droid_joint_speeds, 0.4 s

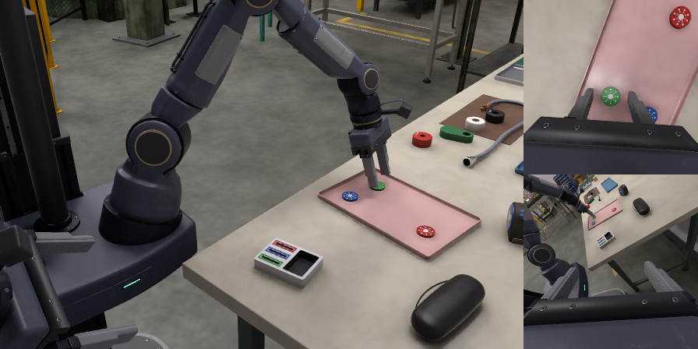R joints -2 26 -4 86 42 83 95, 464 -75 235, -16 86 -48, 92 -4 -39, 110. L joints 49 16 -25 97 25 40 110, 262 629 34, 30 10 -95, 33 -94 0, 56. Torso joints 440. Camera 926 -205 638, -69 52 -50, 61 80 0

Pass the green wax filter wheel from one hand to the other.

[0.00, 0.00, 0.00, 0.00, 0.00, 0.00, 0.00, 0.00, 0.04, 0.06, 0.03, 0.02, 0.07, -0.06, -0.07, 0.49, 0.000]
